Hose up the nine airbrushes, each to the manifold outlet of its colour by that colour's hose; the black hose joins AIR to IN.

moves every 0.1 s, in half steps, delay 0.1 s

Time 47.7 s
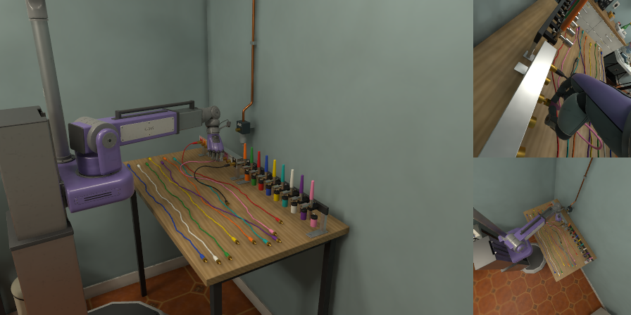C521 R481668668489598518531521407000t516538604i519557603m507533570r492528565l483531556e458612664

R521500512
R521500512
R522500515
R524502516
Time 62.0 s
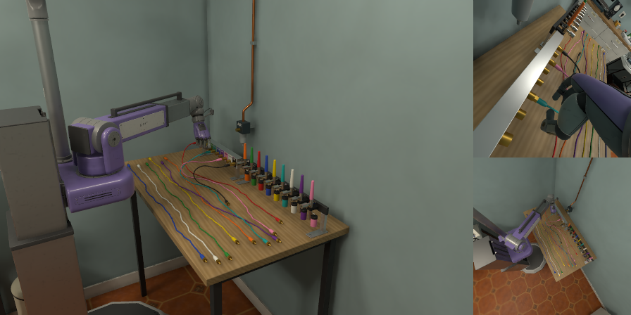C521 R462660693491598519546521414006t517529604i518566605m507535582r492530575l482531565e441606684

R423480526497440497500i500499500m500501503
R423496533497436497500m500501504
R429502533499436497500
R434508532499434497500l500500501
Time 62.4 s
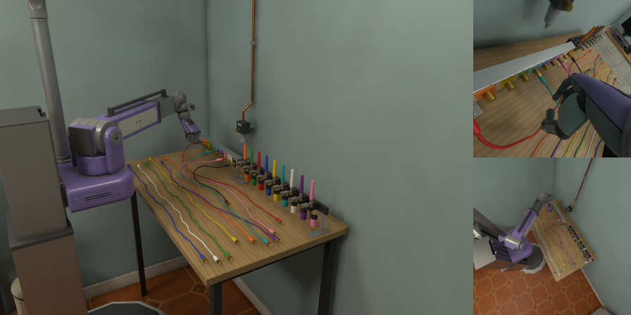C521 R446656698486598511578518439006t517530604i518566605m507536586r492531578l482532570e423602682

R437510531499434497500
R437512531499436497500
R437514531501436496500
R436516533501436496500
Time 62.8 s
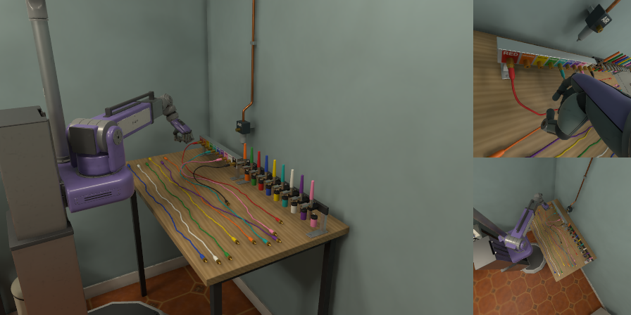C521 R433659704485599503597515480006t517530604i518565605m507536586r492531578l482532570e408604680

R436520533501436496500
R433526534501436496500
R431532534503436497500
R434544532503440499500
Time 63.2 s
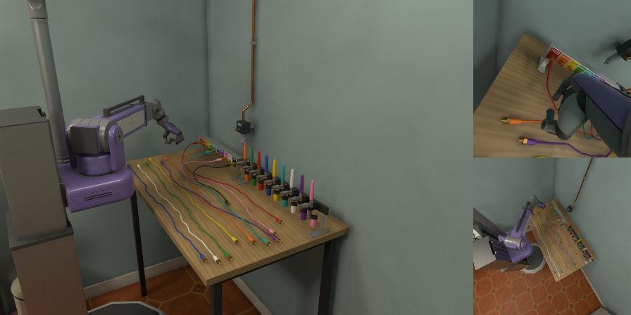C521 R419664711489599497596512525006t517530604i518565605m507536586r492531578l482532570e397608677

R440558528503446499500
R459558516503464499500
R476550506502482501500
R491528501502494501500
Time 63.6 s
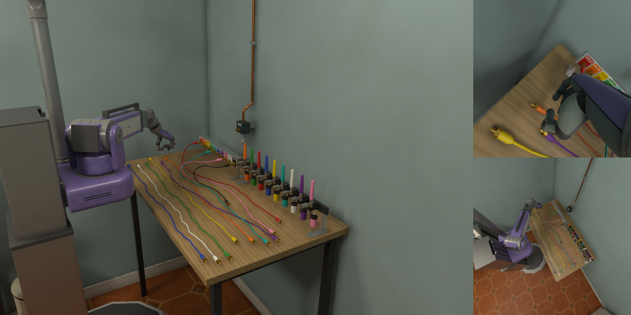C521 R409675716492600494583510555006t517530604i518565605m507536586r492531578l482532570e390617675

R498510499
hold
hold
hold
R507514498499496502500
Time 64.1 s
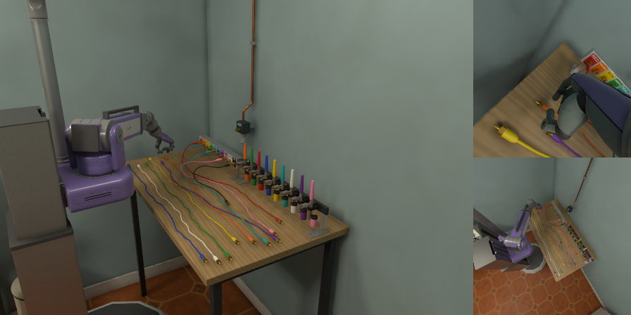C521 R408677716492600495582510556006t517530604i518565605m507536586r492531578l482532570e389621675

R511528498499492502500
R510534497
R501530496
R499524497
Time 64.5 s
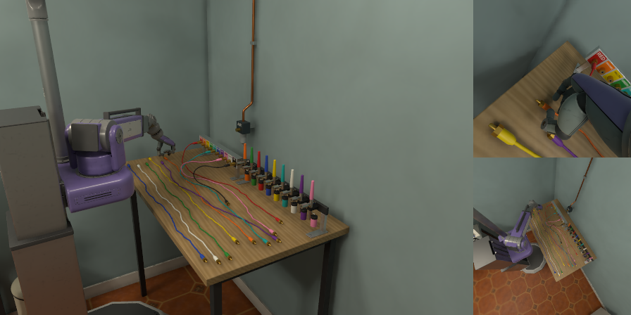C521 R409681716491599494580511559006t517530604i518565605m507536586r492531578l482532570e391624675

R499516497
R499510497
R501506498
hold
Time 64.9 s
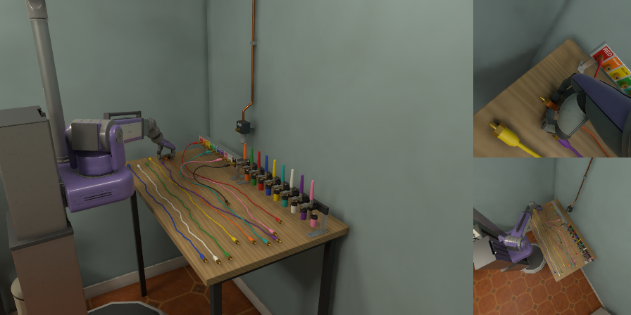C521 R409686716491599494580511559006t517530604i518565605m507536586r492531578l482532570e391628675

hold
R499502497
Ri500501501
hold
Rt500503500i500498500
R498504499t500505500i500496500
hold
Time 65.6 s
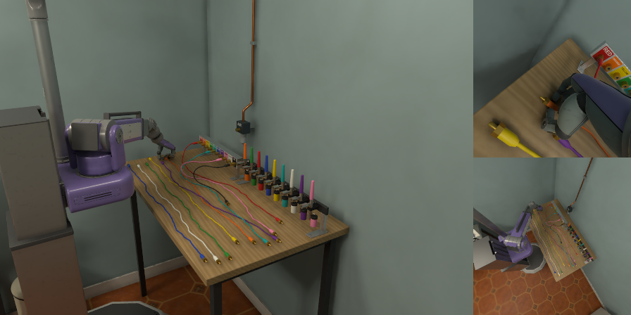C521 R409686716492599494580510559004t517531604i518564604m507536586r492531578l482532570e391628675

R497504501t500503500i500496500
R497504501t500502500i500497501
Rt500499500i500499501
R498504499t501507495i501493497m500499498r500500498l501500499
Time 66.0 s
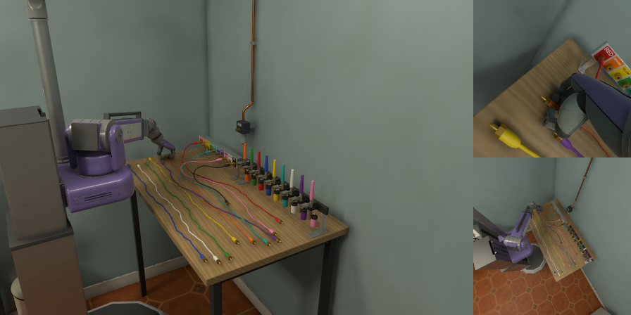C521 R409687716492599494580510559000t517535604i519559603m507536586r492531578l482532570e391628675

Rt503517489i504485490m500498496r500499496l501499496
Rt504524483i505480484m500498496
Rm500498496r500499496l501499496
R498500499t504525483i505479484m500498496r500499496l501499496
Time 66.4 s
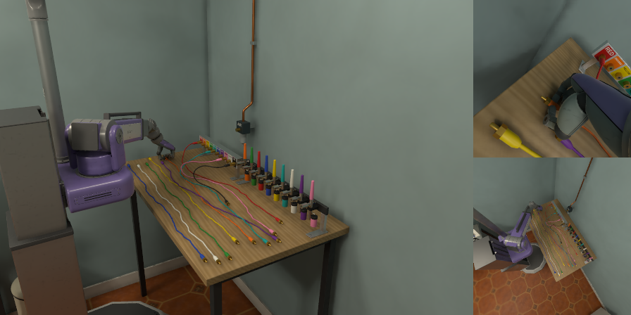C521 R409687716491599494580510559000t518537602i519557601m507534583r492530575l483531566e391629675

Rt504524484m500499496r500499496
Rm500499496r500499496l501500496
Rt504524483i505479483m500499496r500499496l501500496
Rt504524482m500499496r500499496
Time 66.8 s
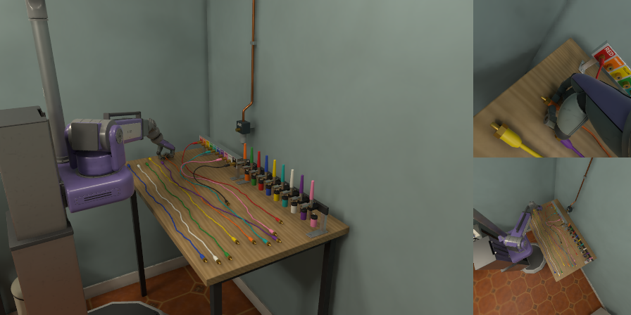C521 R409687716491599494580510559000t518538603i519557602m507533578r492529571l483531562e391628675

R500500500m500499496r500499496l500500497
R502482501m500499496r500499496
R504458501
R508426501499510502500t504524481i505479482m500500497r500500497l500500499
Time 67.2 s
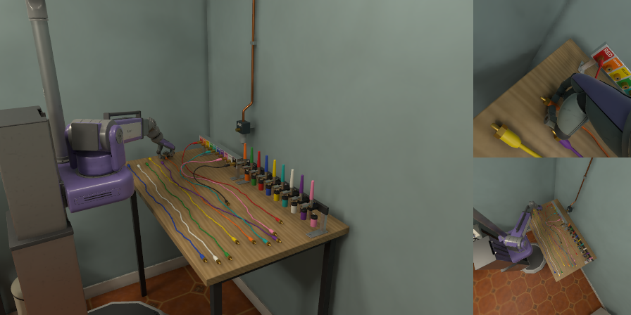C521 R409685717491599494580511559000t517538604i519557602m507531573r492528567l483531558e391627675

R513406501499524502500
R519404501499542502500
R522414498499554504500
R526424495499560504500
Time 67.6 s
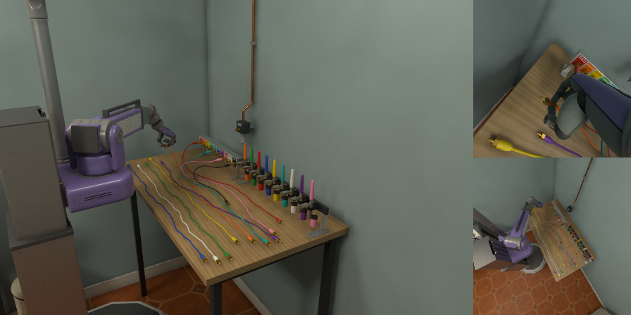C521 R412667717489599496590512541000t518538604i519557603m507532571r492528565l483531557e391614678

R528432494499562504500
R530440494499562504500
R534444494499562504500
R540452492499562504500
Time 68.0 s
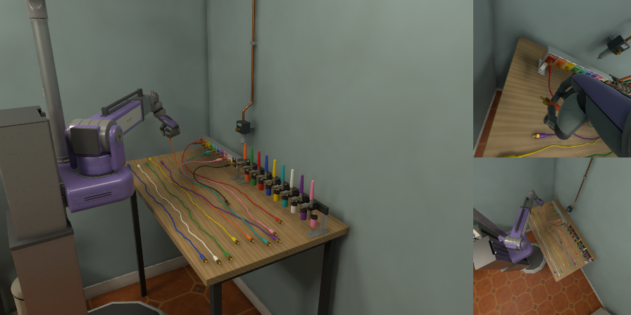C521 R417654716485599501599515500000t518538604i519557603m507532571r492528565l483531557e394602686

R546460492499562502500
R551482490499560502500
R556502489501560503500
R555524491500562504500
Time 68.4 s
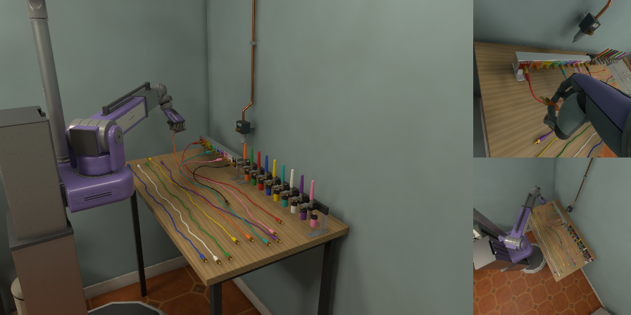C521 R426648715485598508590517459000t518538604i519557603m507532571r492528565l483531557e402595694

R550536493501560503500
R547548495501560503500
R545554496501558503500
R549558502502556501500
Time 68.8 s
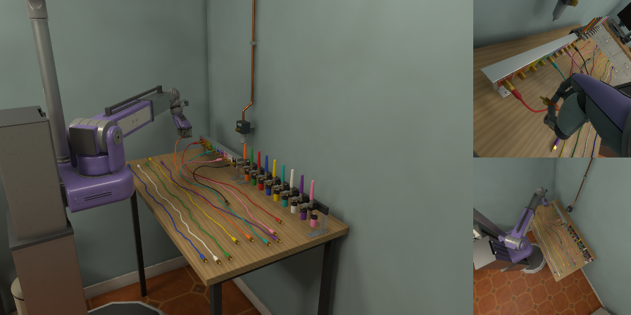C521 R437657715487598515564520426000t518538604i519557603m507532571r492528565l483531557e414601700

R549558506502550501500
R543544510502532501500
R535530509502516501500
R519514505t503524479m500501499r500501498
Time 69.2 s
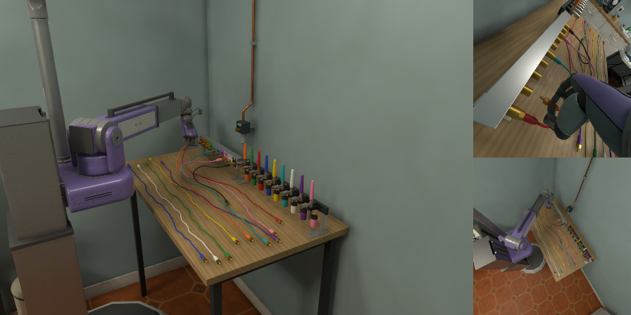C521 R446667717492598519540521411000t518538604i519557603m507532571r492528565l483531557e427610706

hold
hold
hold
hold
hold
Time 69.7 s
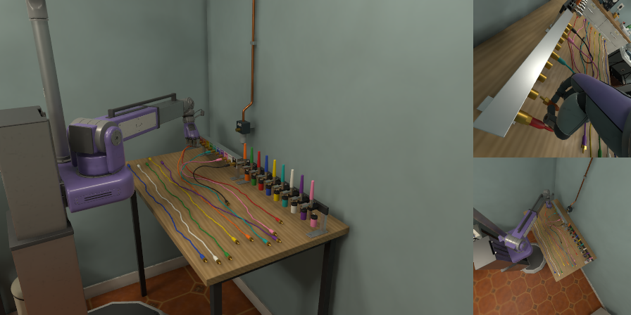C521 R448669718492598520539522410000t519538604i519557603m507533570r492529564l483531557e429612707

R500498500502496494500
R500496500504492489500
R500496500507488488500
R501496498507488488500
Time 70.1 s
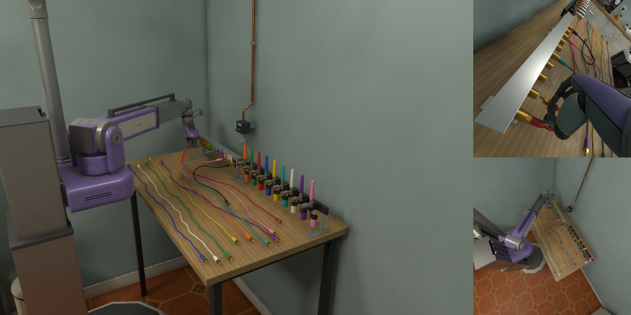C521 R448669718496598522543521412000t519538604i519557603m507533570r492529564l483531557e427612706

R498496499508488486500
R498496499508488486500
R502496501
R506498500
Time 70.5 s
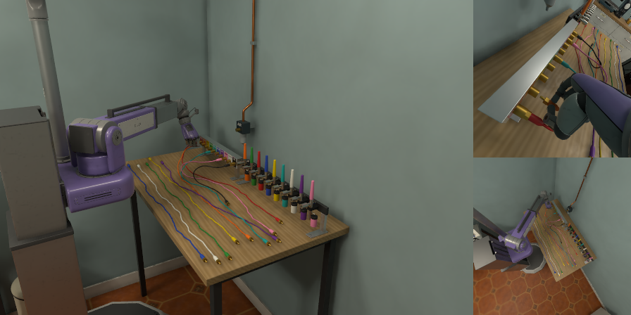C521 R448668719502596526552521418000t519538604i519557603m507533570r492529564l483531557e422613703

R510498502
R510498502
R507498503
R507498503
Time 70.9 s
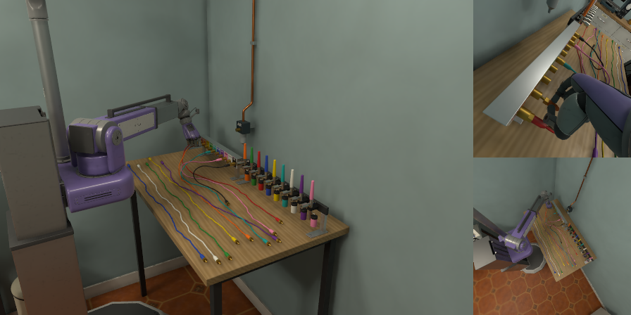C521 R450668719502596526553521418000t519538604i519557603m507533570r492529564l483531557e423613703

hold
hold
hold
R511498504
R518498509
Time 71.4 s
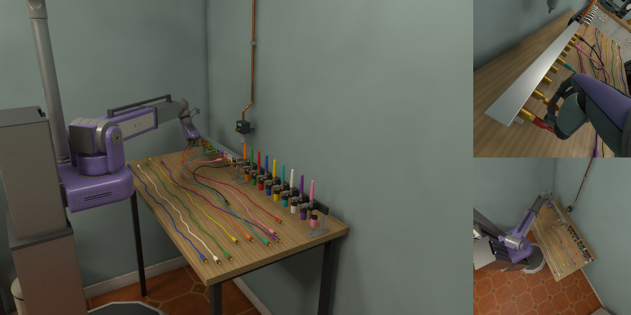C521 R450668720502596527552521418000t518538604i519557603m507533570r492529564l483531557e424613703

R521498512
R522500515
R524500516
R525502518
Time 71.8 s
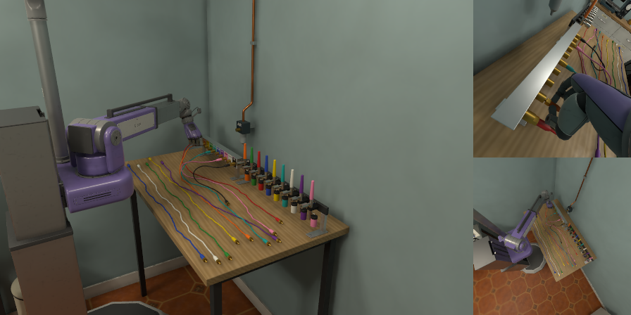C521 R452668721503596526552521417000t515538604i519557603m507533570r492529564l483531557e425613705

hold
R515502512500498500500
hold
hold
R508500507
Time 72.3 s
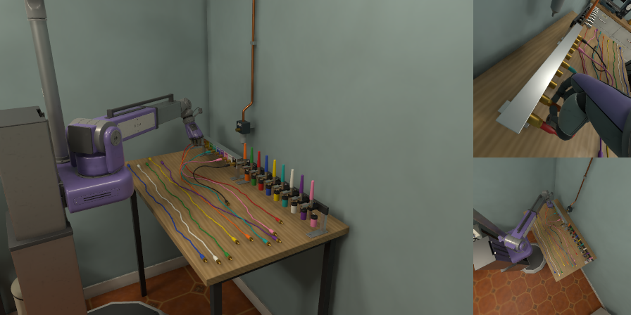C521 R453668721503596527552521417000t514539604i519558603m507533570r492529564l483531557e427613706

R503500503
R499500497
R494498493
hold
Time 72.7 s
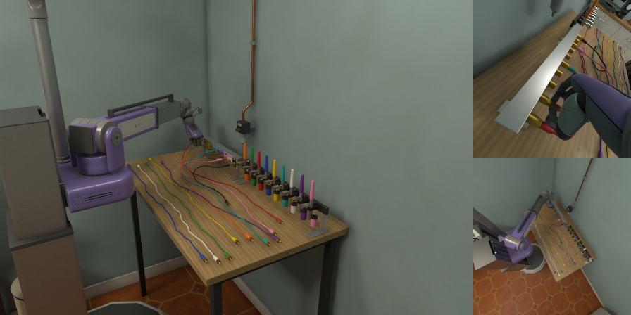C521 R453668721503596527552521418000t516539604i519557603m507533570r492529564l483531557e426613705

hold
R497498497
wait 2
Rt502513492i502488492
R499498497t499500500i500501500r500500501
Rt500499500r500500499
